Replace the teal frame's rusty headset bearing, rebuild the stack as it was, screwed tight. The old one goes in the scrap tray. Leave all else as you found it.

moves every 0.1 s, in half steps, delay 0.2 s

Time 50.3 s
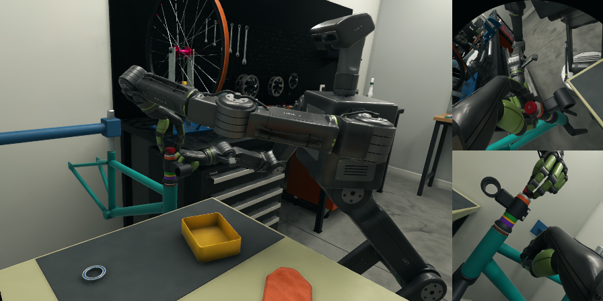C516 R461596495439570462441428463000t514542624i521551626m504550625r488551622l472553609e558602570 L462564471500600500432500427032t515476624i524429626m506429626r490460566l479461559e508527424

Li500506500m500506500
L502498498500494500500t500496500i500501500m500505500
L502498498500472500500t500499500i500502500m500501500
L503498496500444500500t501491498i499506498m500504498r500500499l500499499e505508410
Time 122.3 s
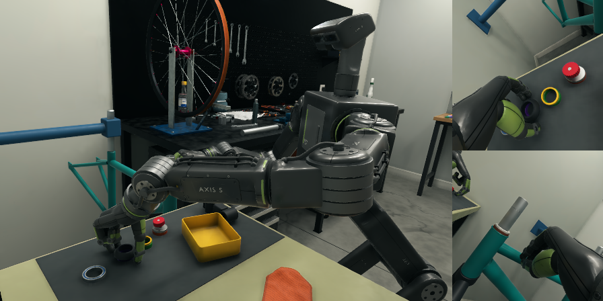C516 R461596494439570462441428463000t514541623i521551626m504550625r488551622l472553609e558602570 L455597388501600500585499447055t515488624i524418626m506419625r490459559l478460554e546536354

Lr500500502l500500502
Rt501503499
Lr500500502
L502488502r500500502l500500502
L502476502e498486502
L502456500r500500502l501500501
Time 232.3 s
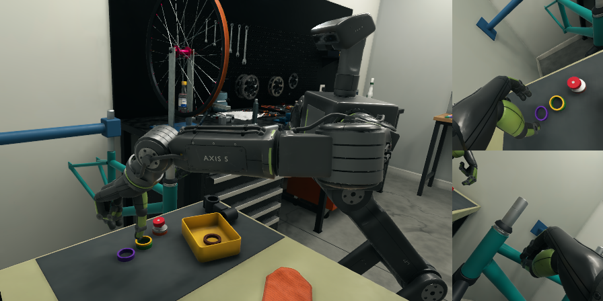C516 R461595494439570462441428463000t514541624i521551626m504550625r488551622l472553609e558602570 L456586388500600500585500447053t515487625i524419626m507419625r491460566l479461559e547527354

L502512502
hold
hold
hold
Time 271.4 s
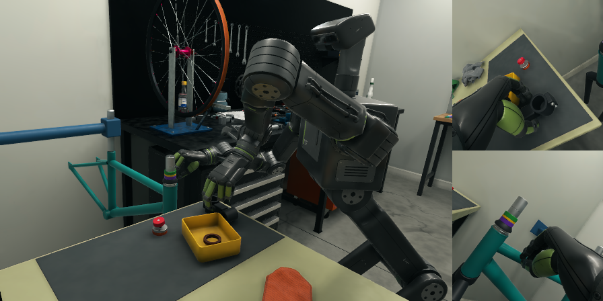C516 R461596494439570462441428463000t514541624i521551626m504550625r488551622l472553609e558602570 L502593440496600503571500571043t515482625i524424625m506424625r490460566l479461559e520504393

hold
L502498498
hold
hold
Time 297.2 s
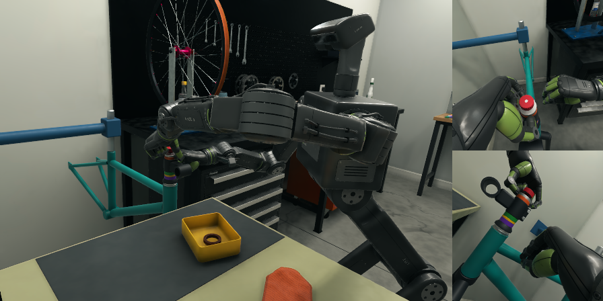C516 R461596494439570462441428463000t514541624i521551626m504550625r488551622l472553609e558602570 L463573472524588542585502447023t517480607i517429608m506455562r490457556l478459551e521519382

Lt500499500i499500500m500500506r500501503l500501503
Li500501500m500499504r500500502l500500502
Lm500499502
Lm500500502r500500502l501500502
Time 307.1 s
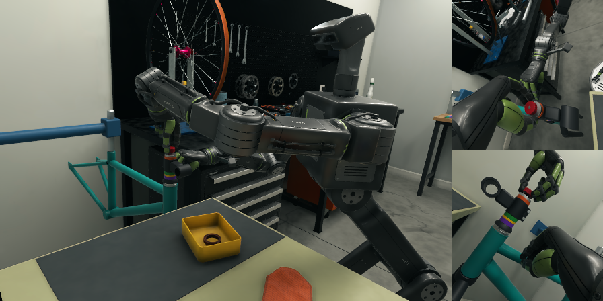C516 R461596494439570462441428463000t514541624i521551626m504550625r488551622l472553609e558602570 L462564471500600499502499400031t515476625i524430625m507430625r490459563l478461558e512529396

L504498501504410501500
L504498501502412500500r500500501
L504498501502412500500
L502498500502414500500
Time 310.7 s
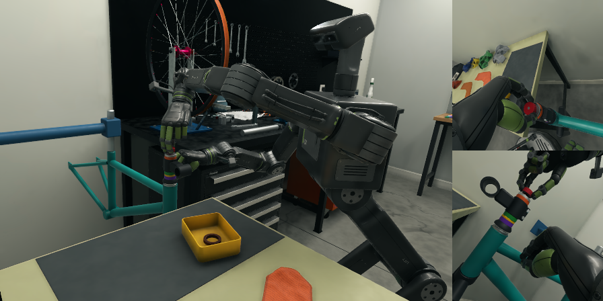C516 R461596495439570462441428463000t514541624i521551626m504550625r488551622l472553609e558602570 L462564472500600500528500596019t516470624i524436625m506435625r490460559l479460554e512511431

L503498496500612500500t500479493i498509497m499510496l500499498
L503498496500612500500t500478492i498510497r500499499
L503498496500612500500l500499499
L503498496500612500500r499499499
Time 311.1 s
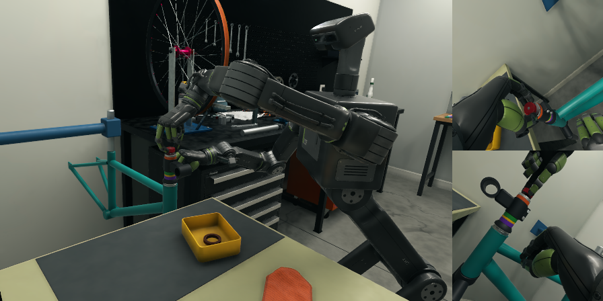C516 R461596495439570462441428463000t514541624i521551626m504550625r488551622l472553609e558602570 L463564472500600500589500545019t516470624i524436625m506435625r490459557l478459552e513510409

L501496496500610500500
L501496496500602500500
L501496496502594500500e510536455
L499496496502590500500
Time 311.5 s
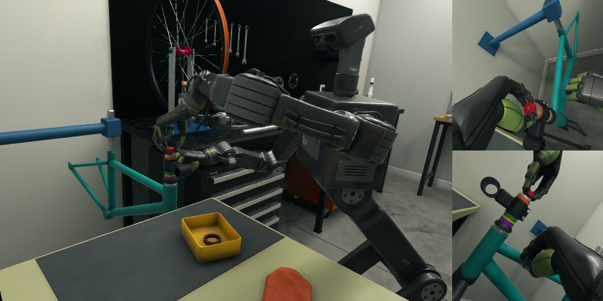C516 R461596494439570462441428463000t514541624i521551626m504550625r488551622l472553609e558602570 L463564472500600499597499475018t517469624i524436625m505435625r490458556l478458551e515515394

L498496498500590500500
L498496498500590500500e488536512
L498496498500592500500t499479493r500499499
L498496500500592498500
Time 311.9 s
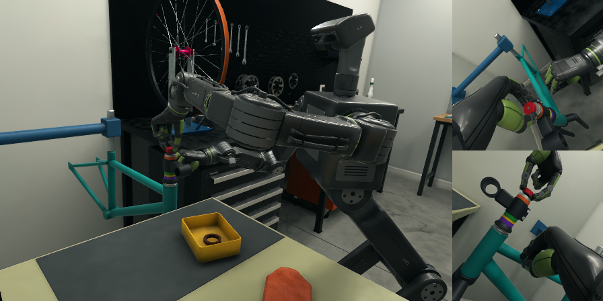C516 R461596494439570462441428463000t514541624i521551626m504550625r488551622l472553609e558602570 L463564471500600499552499415018t517469624i524436625m505435625r489458556l478458551e515525389

L496496499500596498500e471520575
L496496499500602498500
L498496500500600500500t497479493
L498496502500588500500
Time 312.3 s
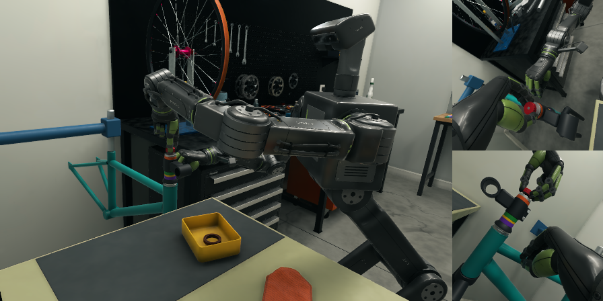C516 R461595494439570462441428463000t514541624i521551626m504550625r488551622l472553609e558602570 L462564471500600499485499401018t517469624i524436625m505435625r490457556l478458551e510530403

L498496502500568500500
L500496500500536498500
L500496500500512500500
hold
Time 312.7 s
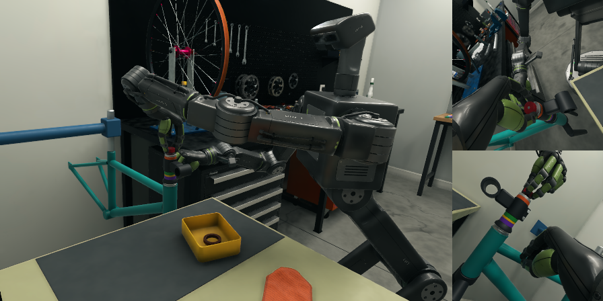C516 R461596494439570462441428463000t514541624i521551626m504550625r488551622l472553609e558602570 L462564471500600500433500425018t517468624i524435625m505435625r490457556l478458551e507528423

Lt496481493m501511496
Lt497487496i499507498m500508498
Lt499497499i500502499m500502499
Lt500501500i500498500m499499500
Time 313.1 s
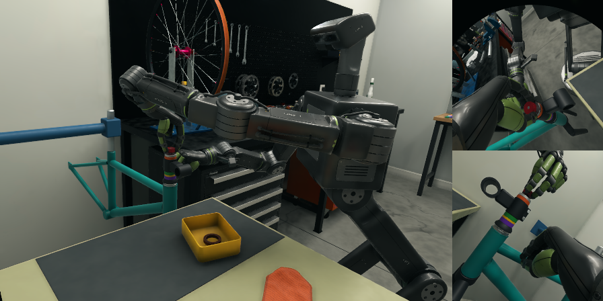C516 R461596494439570462441428463000t514541624i521551626m504550625r488551622l472553609e558602570 L462564471500600500431500427018t517468624i524435625m506434625r490457556l478458551e507528424

Lt500503500i500497500m500497500
Lt500507500i499495500m500495500r500501501l500500501
Lt499508500i499495500m500495500r500502504l501502503
L504498501t499505500m501499500l500501503
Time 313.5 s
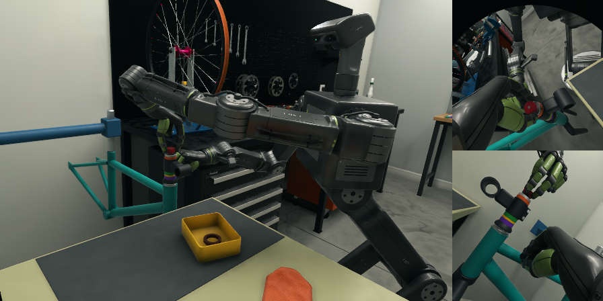C516 R461596495439570462441428463000t514541624i521551626m504550625r488551622l472553609e558602570 L462564471499600500432500427024t517471624i525432625m505432626r490457556l478458551e507528424

Li500501500r500501507l501502505
L504498499500492500500t499500500i500502500l500500503
L505498497500466500500t499500500l500500503e498508443
L505498497500438498500r500500502l500500502
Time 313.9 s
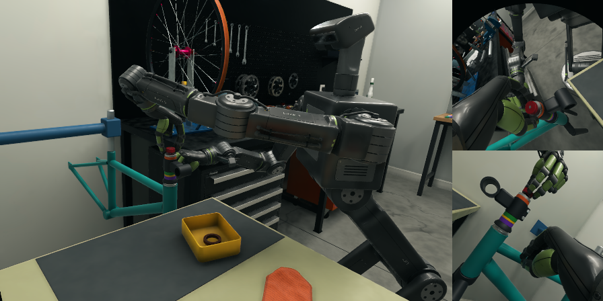C516 R461596495439570462441428463000t514541624i521551626m504550625r488551622l472553609e558602570 L462564472499600500432500426033t516477624i524429625m506429626r490459562l478460556e507528423

L505498497502416498500r500500502e514514387
L505498497502404500500l501500501
L506498499502400500500l501500501e528490401
L506496501504402501500e532468420
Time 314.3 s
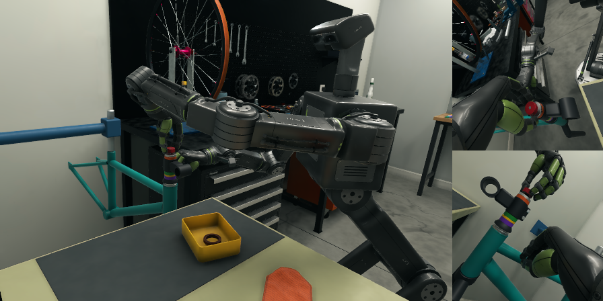C516 R461596494439570462441428463000t514541624i521551626m504550625r488551622l472553609e558602570 L462564471500600499475499403032t515477624i524430625m506430626r490459565l478460558e510530401

L504496501504406501500
L504498501502410500500l500501501
L504498501502412500500e518444486
L502498500502412500500
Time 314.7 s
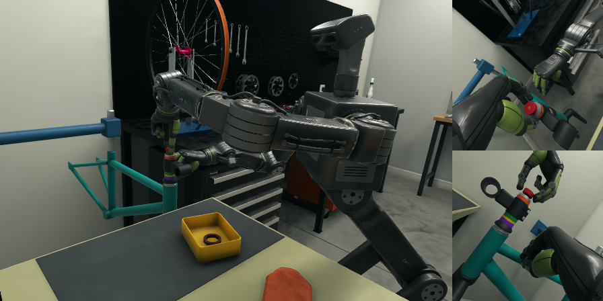C516 R461595494439570462441428463000t514541624i521551626m504550625r488551622l472553609e558602570 L462564471500600500544500410032t515477624i524430625m506430626r490459566l479460559e516522388

L502498500502414500500
L502500502502408498500e489486537
L502498502502396498500
L502498500502388500500
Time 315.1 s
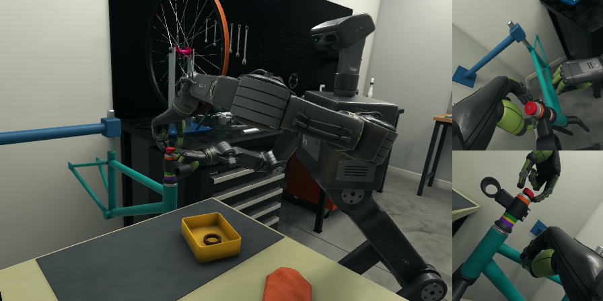C516 R461596494439570462441428463000t514541624i521551626m504550625r488551622l472553609e558602570 L463564471500600500589500454032t515477624i524430625m506430626r490459566l478461560e517513392

L500494500500388502500
L502496500500386500500e483478607
L502498500500386498500e488484611
L502498500500386498500
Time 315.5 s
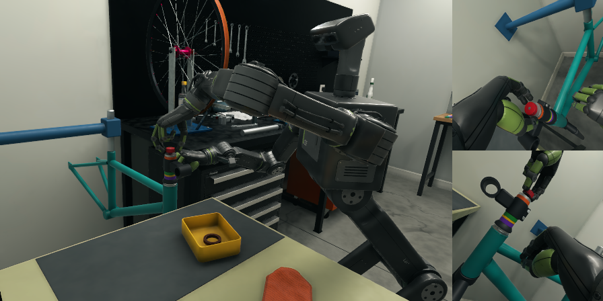C516 R461596494439570462441428463000t514541624i521551626m504550625r488551622l472553609e558602570 L462564472499600501595500533032t515477624i524430625m506430626r490459566l478461560e513509410

L502500500500386498500
L502500500500394500500
L504500499500406500500e507518592
L504498499500432500500e516498573
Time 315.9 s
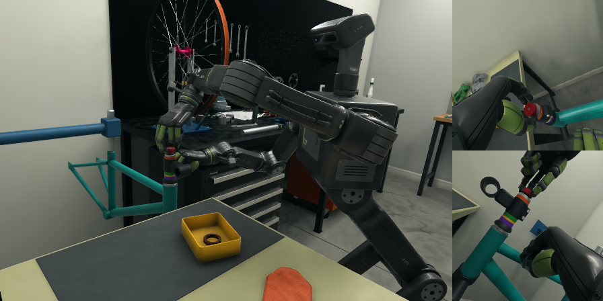C516 R461596495439570462441428463000t514541624i521551626m504550625r488551622l472553609e558602570 L462564472500600500538500592032t515477624i524430625m506430626r490459566l478461560e511512432

L502494498502468500500
hold
hold
hold
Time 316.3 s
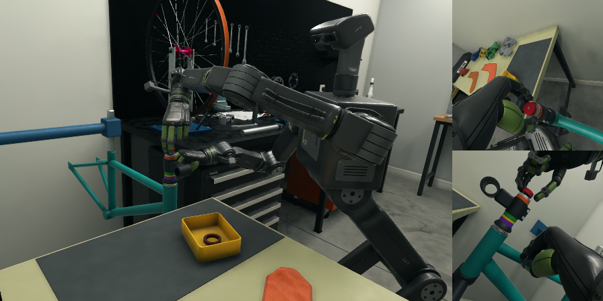C516 R461595495439570462441428463000t514541624i521551626m504550625r488551622l472553609e558602570 L462564472500600500499500600032t515477624i524430625m506430626r490459566l478461560e513512441

hold
Lt500495500i500505500m500506500
hold
Lt500495500i500505500m500506500
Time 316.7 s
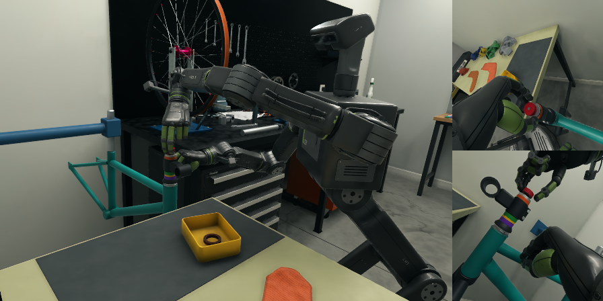C516 R461596495439570462441428463000t514541624i521551626m504550625r488551622l472553609e558602570 L462564472500600500499500600030t515476624i524431625m506431626r490459566l478461560e513512441

L502498498t500496500i500505500m500501499
Lt500496500
Lt500496498i500502499m500504498
Lt501488496i499505498m499509497r500500498l501499498
Lt501485495i499507497m499511497r500500497
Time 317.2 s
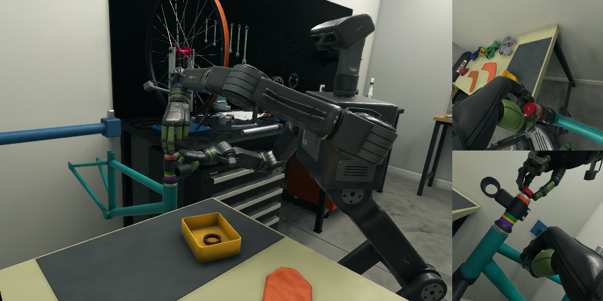C516 R461596495439570462441428463000t514541624i521551626m504550625r488551622l472553609e558602570 L462564472500600500500500600020t515471624i524436625m506435625r490459565l478461559e513512441

Lt501486496m500509497l501499497
Lr500500497
L502496498500504500500r500500497l501500498
L504498499498528500500t501485496i498507498m499509497l500500498e495498475
L504498499498556502500t501486496r500500497l500500498e490500444
L503498496500584500500l500500498
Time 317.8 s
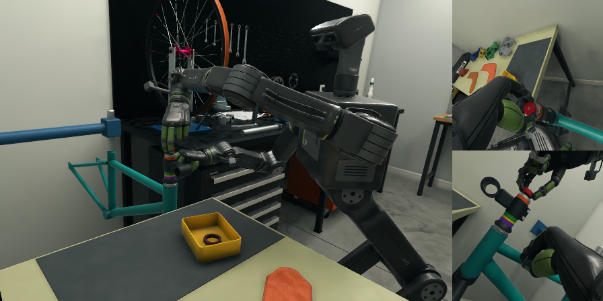C516 R461596495439570462441428463000t514541624i521551626m504550625r488551622l472553609e558602570 L462564472500600500508500600019t516470624i524436625m506435625r490459561l479460555e513512439

L503498496500602500500t500485496r500499497l500499498e495488404
L505496497500610500500r500499497l500499498
L505498497500612500500t500483495i499508498l500499498
L503498496500612500500t500481493i499510497m500510496r500499498l500499498
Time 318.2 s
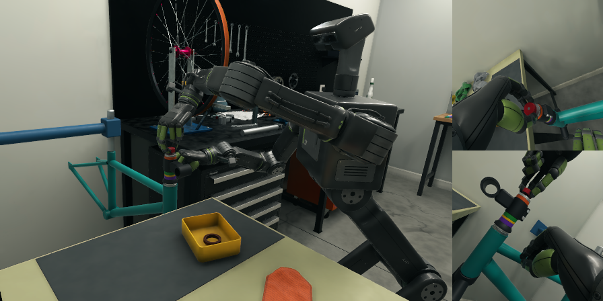C516 R461595495439570462441428463000t514541624i521551626m504550625r488551622l472553609e558602570 L462564472500600500571500570019t516470624i523436625m505436625r490459558l478459553e512510420

L503498496500612500500t500480493m500511496
L503498496500612500500r500499499
L503498496500610500500
L503498496500602500500e515534437
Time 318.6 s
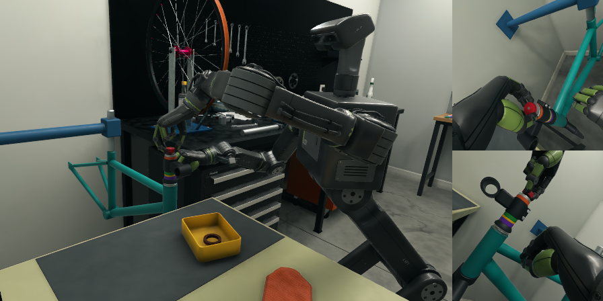C516 R461596494439570462441428463000t514541624i521551626m504550625r488551622l472553609e558602570 L463564472500600500600500495018t516470624i524436625m505436625r490458556l478458551e514513398

L502496498500594500500
L500496498500590500500
L500496498500588498500
L500496498500590498500t498482494i499509497m500510496r499499500e488536512
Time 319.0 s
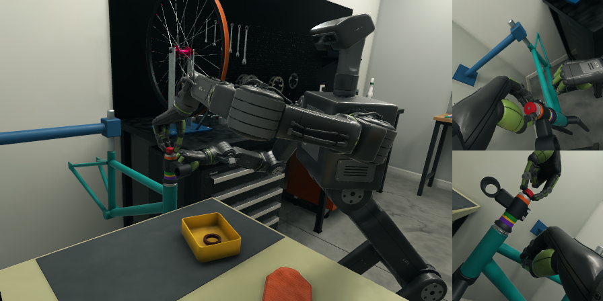C516 R461596494439570462441428463000t514541624i521551626m504550625r488551622l472553609e558602570 L463564472500600499571500430018t516470624i524436625m505436626r490458556l478458551e516521388

L500496498500594500500t498480493i498510497m500511495
L498496498500596500500
L498496498500600500500e469518578
L498496500500604500500
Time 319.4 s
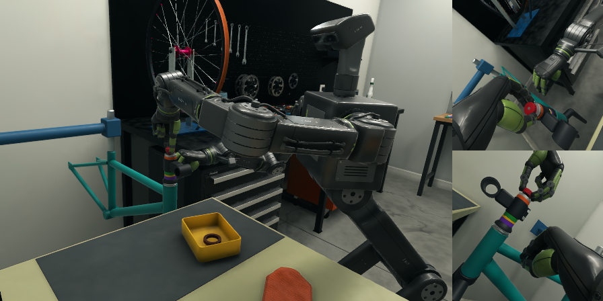C516 R461596494439570462441428463000t514541624i521551626m504550625r488551622l472553609e558602570 L463564471500600499511499401018t516470624i523436625m505436625r489457556l478458551e513529394

L498496500500598500500
L498496500498586500500
L498496500498566500500
L500496500498534500500
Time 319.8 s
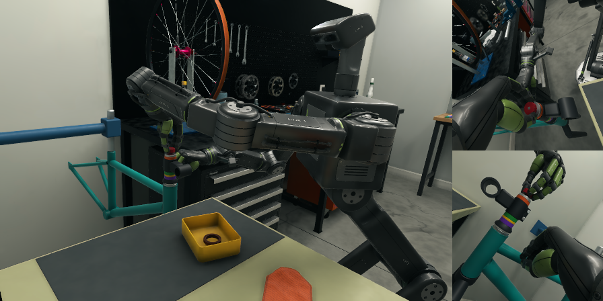C516 R461596494439570462441428463000t514541624i521551626m504550625r488551622l472553609e558602570 L462564471499600501444500417018t516469624i523436625m506436625r489457556l478458551e508529416

hold
hold
Lt497481493i499512496
Lt498489497i499507498m500507498
